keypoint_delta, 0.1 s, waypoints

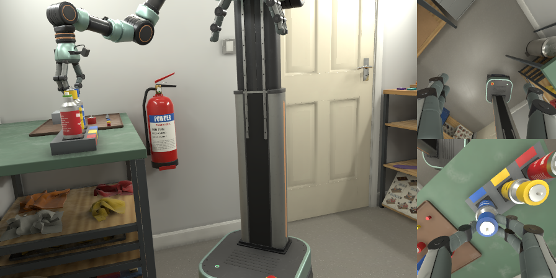R -445 35 1111, -1 100 1, -30 0 -95, 26, tips 0 -22 145, 12 22 146, -12 20 146. L 84 -76 733, 0 100 0, -88 0 47, 126, tips 0 75 145, 12 -74 147, -12 -74 147. Base. Camera 1058, -1 20 98, 100 6 0

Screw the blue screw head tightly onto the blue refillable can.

R501500501508501478492500520t500518493i500486496m500486495 L501500500499500500499500500 B500500500
